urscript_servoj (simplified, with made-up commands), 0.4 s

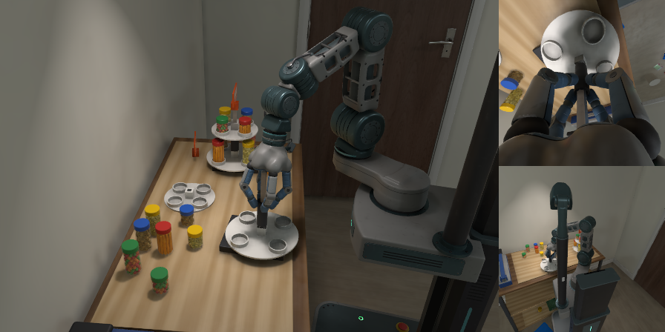R joints 33 -76 -4 131 -10 39 -64, 403 169 139, 7 25 -97, -42 88 20, 24, tips 0 -22 157, 22 0 157, 0 21 157, -21 0 157. Torso joints 580. Base. Camera 200 1084 806, 22 -83 -51, -96 -26 2
servoj([0.5677, -1.3187, -0.0684, 2.2876, -0.1822, 0.6891, -1.1145])
rq_move(217)
set_thumb([0.000, -0.022, 0.157])
set_index([0.022, 0.000, 0.157])
set_middle([0.000, 0.021, 0.157])
set_ring([-0.021, 0.000, 0.157])
set_torso([0.580])
set_base([0.000, 0.000, 0.0000])

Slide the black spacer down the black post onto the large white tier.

servoj([0.5668, -1.3155, -0.0933, 2.2662, -0.1902, 0.7345, -1.1049])
rq_move(167)
set_thumb([0.000, -0.038, 0.157])
set_index([0.036, 0.000, 0.157])
set_middle([0.000, 0.038, 0.157])
set_ring([-0.037, 0.000, 0.157])
set_base([0.000, 0.000, 0.0005])
